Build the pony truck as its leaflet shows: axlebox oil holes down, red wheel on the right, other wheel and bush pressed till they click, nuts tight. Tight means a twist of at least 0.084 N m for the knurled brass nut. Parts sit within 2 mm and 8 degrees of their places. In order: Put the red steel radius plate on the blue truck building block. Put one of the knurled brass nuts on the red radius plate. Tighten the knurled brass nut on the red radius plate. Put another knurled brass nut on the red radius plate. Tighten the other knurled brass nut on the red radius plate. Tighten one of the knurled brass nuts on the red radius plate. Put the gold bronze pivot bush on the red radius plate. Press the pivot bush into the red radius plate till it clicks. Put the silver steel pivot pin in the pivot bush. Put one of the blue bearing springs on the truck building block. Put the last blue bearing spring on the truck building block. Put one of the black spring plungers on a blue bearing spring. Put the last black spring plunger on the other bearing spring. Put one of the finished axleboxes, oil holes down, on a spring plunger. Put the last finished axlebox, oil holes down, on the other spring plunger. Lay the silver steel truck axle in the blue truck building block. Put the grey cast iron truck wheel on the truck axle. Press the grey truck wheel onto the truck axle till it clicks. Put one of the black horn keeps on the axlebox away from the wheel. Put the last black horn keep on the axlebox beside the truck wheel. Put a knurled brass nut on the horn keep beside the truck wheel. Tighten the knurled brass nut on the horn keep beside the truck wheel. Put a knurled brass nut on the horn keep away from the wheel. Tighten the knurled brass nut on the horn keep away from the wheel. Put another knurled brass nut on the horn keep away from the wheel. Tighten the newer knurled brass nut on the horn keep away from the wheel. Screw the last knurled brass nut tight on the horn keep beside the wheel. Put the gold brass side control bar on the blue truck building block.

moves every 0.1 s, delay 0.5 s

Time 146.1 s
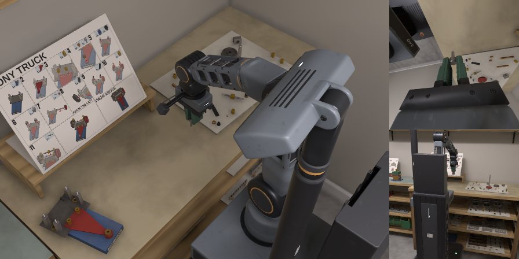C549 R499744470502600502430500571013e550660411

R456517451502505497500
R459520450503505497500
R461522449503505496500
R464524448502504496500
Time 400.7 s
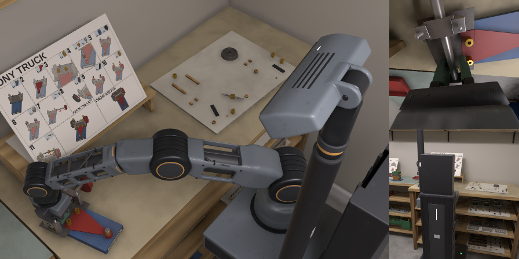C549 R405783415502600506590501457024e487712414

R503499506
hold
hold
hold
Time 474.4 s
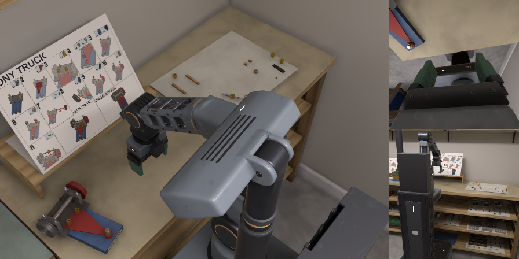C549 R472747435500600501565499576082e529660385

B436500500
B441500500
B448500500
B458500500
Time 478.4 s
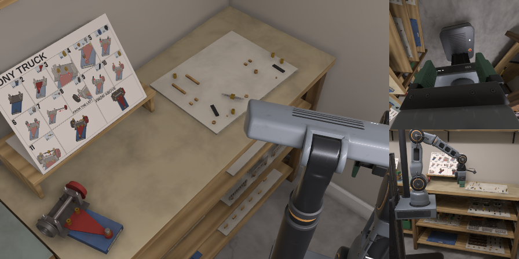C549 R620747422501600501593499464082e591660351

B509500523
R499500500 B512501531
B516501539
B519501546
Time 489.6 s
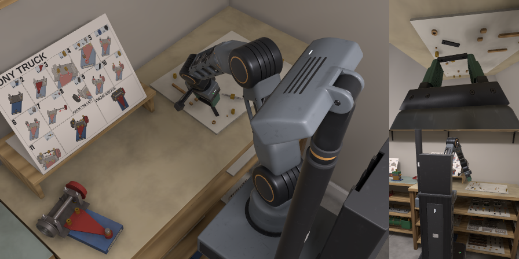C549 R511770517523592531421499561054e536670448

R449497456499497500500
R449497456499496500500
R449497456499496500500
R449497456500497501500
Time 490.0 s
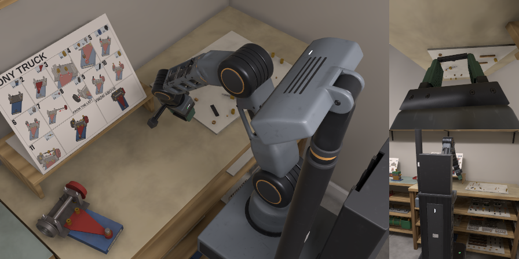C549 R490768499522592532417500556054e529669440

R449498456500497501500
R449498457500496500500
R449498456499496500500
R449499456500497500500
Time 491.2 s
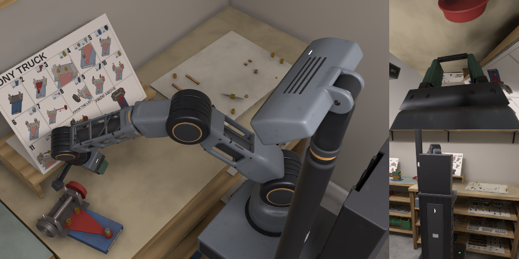C549 R429765447518592536410500545054e498686421

R498505499
hold
hold
hold
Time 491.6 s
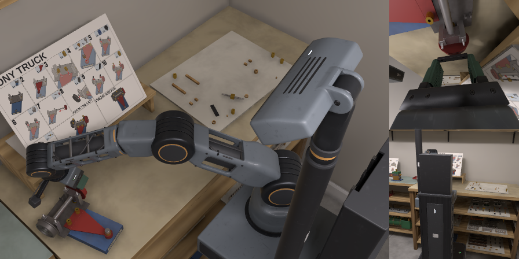C549 R415767435517592536410500544054e489698416

hold
R500501500499499500500
R500502499
R500503499
R500504499
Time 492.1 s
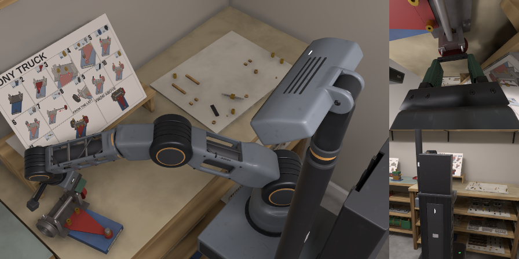C549 R414769434517592535410500544054e488701415

R500505499
R500504500
R500503500
R500504500499500500500
hold
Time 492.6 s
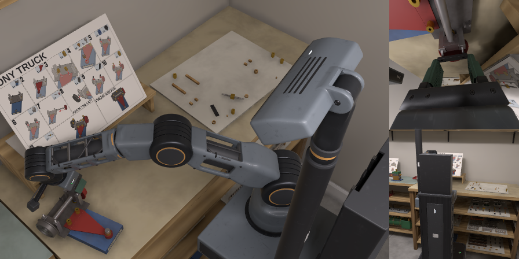C549 R414770434517592535410500543054e488701415

hold
hold
R500500499
R500502499
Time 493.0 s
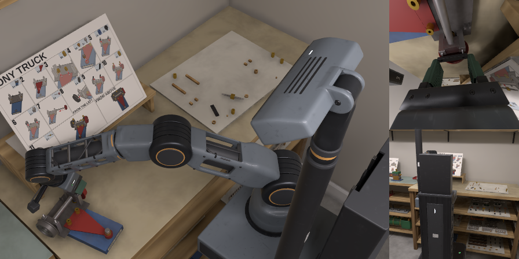C549 R414771434517592535410500543054e487701415

R500504499
R500505500
R500504500
hold
hold
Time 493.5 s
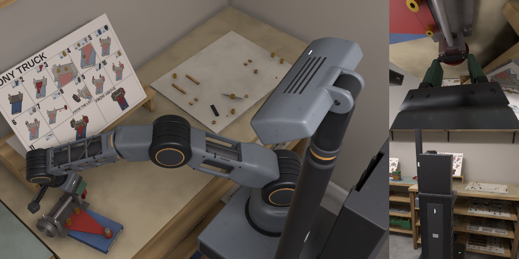C549 R414772434517592534410500544054e487701416

hold
R500500499500500500510
R500500499500500500509
hold
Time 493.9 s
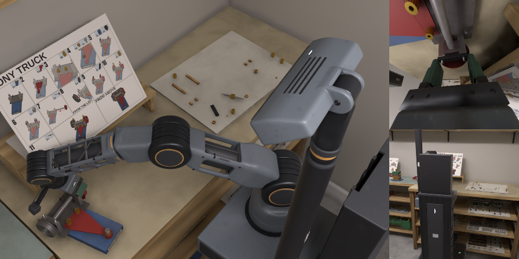C549 R414774434517592534410500544054e487702416

hold
hold
hold
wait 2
R501496501
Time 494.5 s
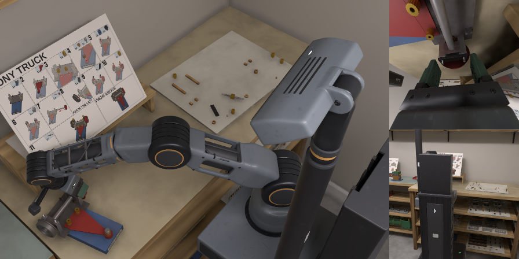C549 R414774433517592534410500544064e487702415

R502491502
R508486507
R516484514500502500508
R529487526500505500500
R540493535500508499500
R549499541500510498500
R552501543501512497500
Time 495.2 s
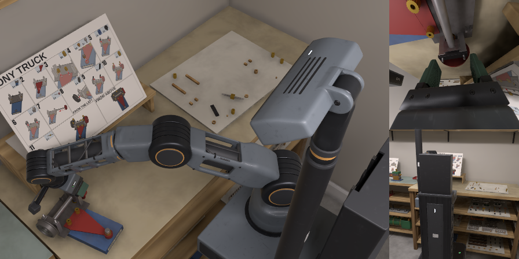C549 R415772434517592534410500543063e487701416

R554503543501512497500
R554504543501512497500
R555505544501513497500
R554506544502513497500
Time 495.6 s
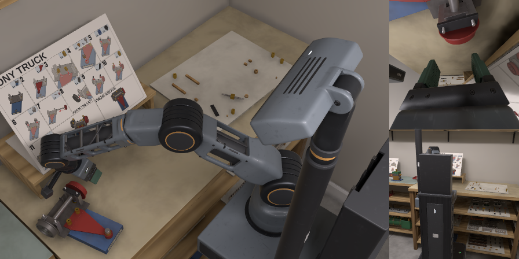C549 R426767443519592533413500549071e495690420

R554506543502513497500
R554507543502512497500
R554508544503512497500
R553508545503512497500
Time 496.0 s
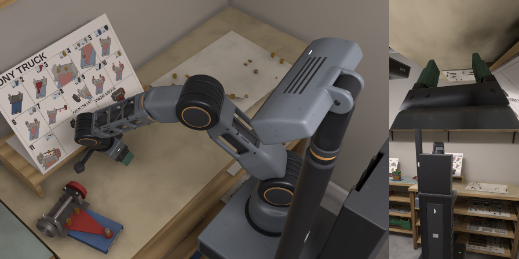C549 R448769461527591530423503563071e506680428

R553508544503512496500
R553509545504512496500
R553511545504512496500
R552512545504511496500
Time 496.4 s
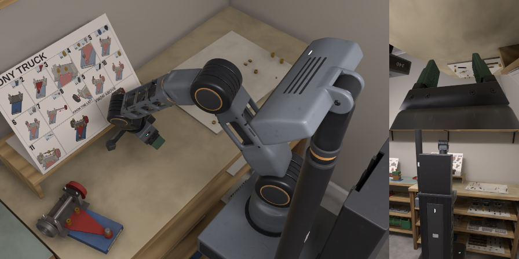C549 R471771479536590526436504576071e514676436

R549513544504510496500
R545513541504508497500
R536514536503505498500
R527514529502503499500
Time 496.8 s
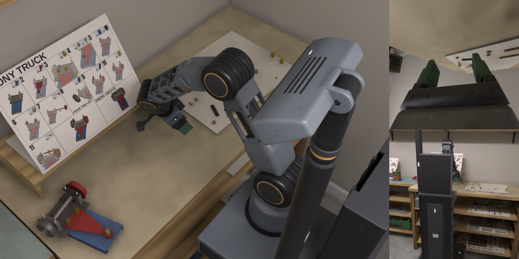C549 R494775498544587523450503587071e520675445

R515511520
R507507512
R502503506
R501502502
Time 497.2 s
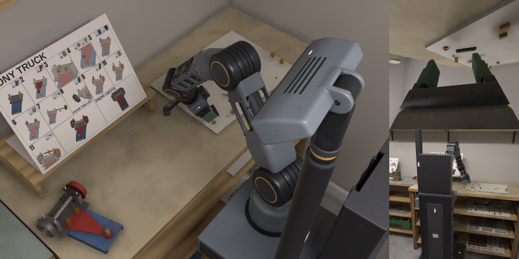C549 R513779513551584520462501593071e525679457

hold
hold
hold
R499502501
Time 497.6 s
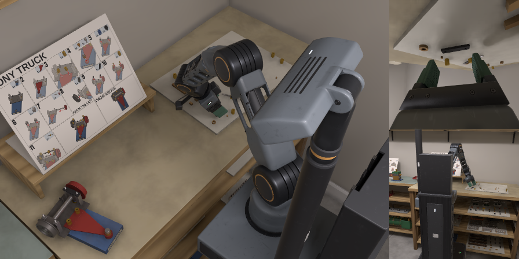C549 R523785524553583519466500594071e527683463

R499504502
R499507502499499500500
R500508502
R500506501
R500504500
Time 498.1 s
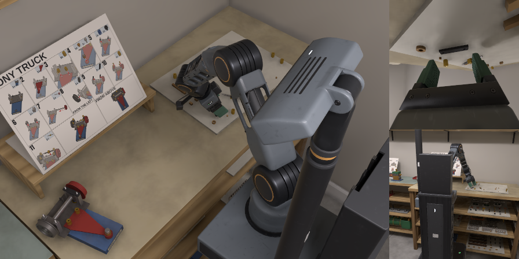C549 R523785525553583520466499594071e527683463

hold
hold
R500500500500500500495
hold
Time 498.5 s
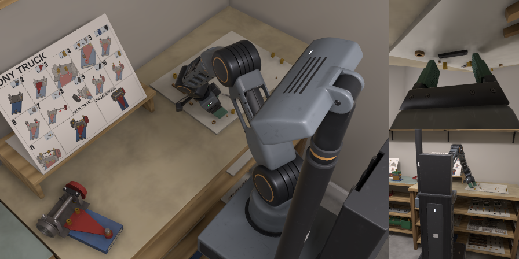C549 R523788525553583519465500594071e526685465

hold
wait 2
R500500500500500500495
hold
R500500500500500500495
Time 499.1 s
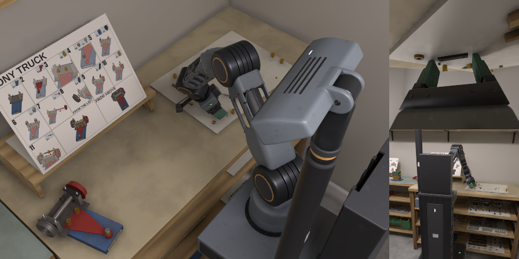C549 R523789525553583519465500594071e526686465

hold
R500500500500500500495
hold
R500500500500500500495
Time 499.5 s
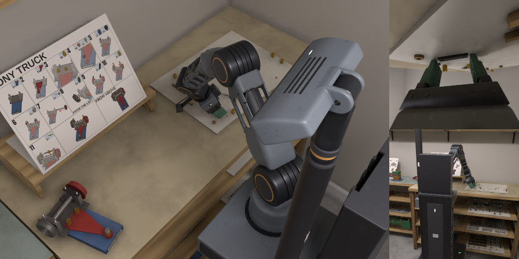C549 R523789525553583519465500594061e526686465

hold
R500500500501500500495
hold
R500500500500500500500
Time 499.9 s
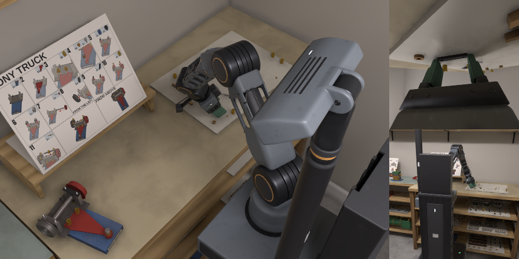C549 R523789525553583519465500594054e526686465

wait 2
R499496500
R498491498
R492483492501503501500
R485477485501506503500
R474474475503512507500
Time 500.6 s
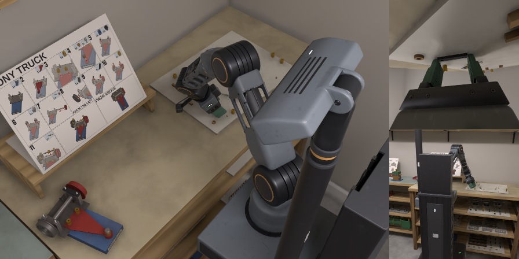C549 R523789525553583520465500594053e526686465

R465475465504518510500
R459479458503524512500
R456484456503526513500
R455488455502528513500
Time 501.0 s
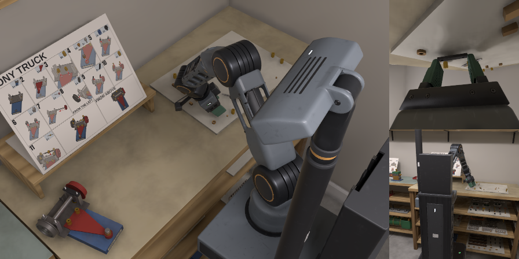C549 R522786525553583520465500594053e526684463

R454489454501528512500
R454491454500529511500
R454492454499529510500
R453493453498529509500
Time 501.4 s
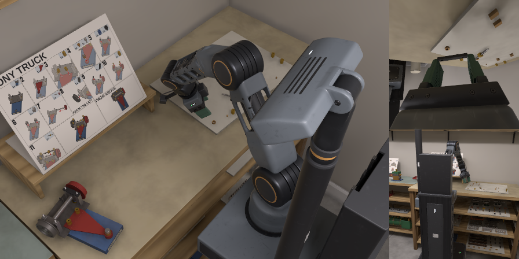C549 R508775511545588512491491599053e526677453

R453493453498530508500
R453494453497530507500
R453495454495530506500
R453496454494530505500
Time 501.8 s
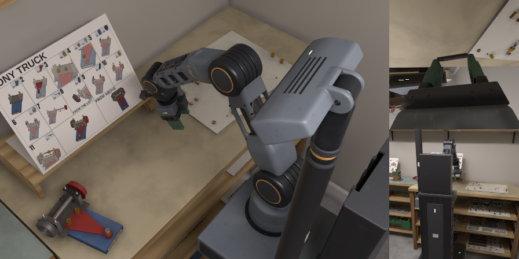C549 R491770494533594501527489596053e524673445

R453496453493530505500
R453496453492529504500
R453496454491529503500
R453497454490529501500
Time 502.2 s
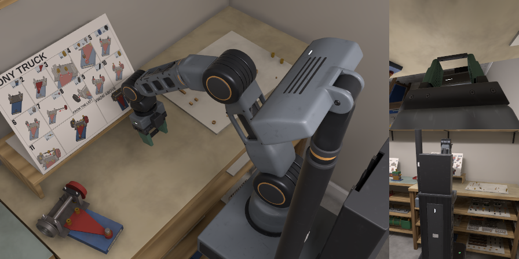C549 R469767472518598487569497572053e520673439

R453498453489529500500
R452498453488529500500
R453498454487528499500
R453499454487526498500
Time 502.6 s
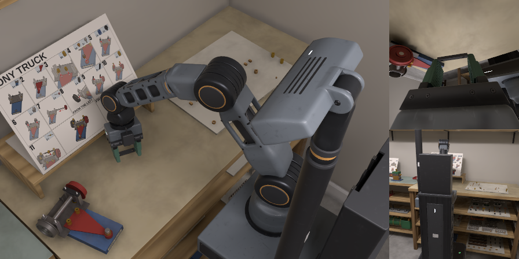C549 R449765453503596474593507537053e515675435

R454500454487524498500
R457501457489519498500
R461502462492513499500
R469506470496507500500
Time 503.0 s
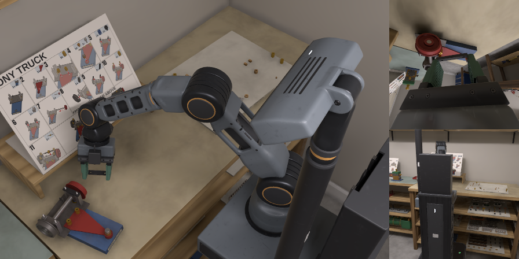C549 R430764433489592461599510495053e507679430

R478509478
R487509488
R493508495
hold
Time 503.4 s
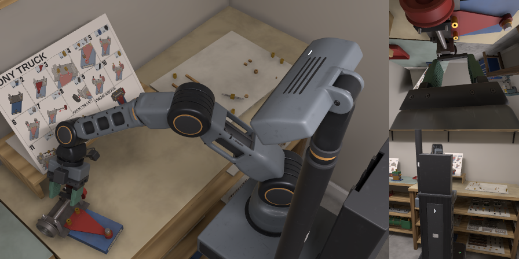C549 R411764415477584452592503462053e498687425

R500502500
hold
R500500500
hold
